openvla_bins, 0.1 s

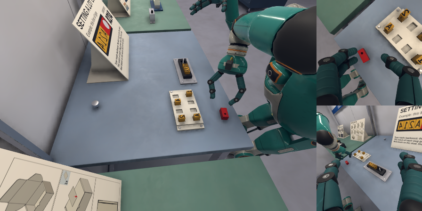R 220 -430 701, -55 76 -33, -77 -31 56, 126, tips 0 -75 146, 12 74 147, -12 74 147. L 233 -28 566, -15 93 34, -80 -32 51, 52, tips 0 35 145, 12 -34 146, -12 -34 146. Base. Camera 495, 0 -64 -77

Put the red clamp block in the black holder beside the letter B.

128 128 128 128 128 128 255 128 128 128 128 128 128 128 128 128 132 133 125 127 120 116 105 128 128 128 128 128 128 128 128 128 128 128 128
